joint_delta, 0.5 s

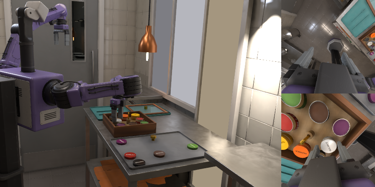R joints 109 55 68 112 69 96 -74, 470 -214 69, 0 0 -100, -99 -17 0, 61. L joints 160 5 -4 51 51 -141 48, 499 309 472, 0 0 -100, 0 -100 0, 94. Torso joints 765. Base. Camera -670 -1158 561, 80 55 -22, 57 -82 4

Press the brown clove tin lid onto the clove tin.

R613695443573453600339500 L499500500499500500500500 B500500500
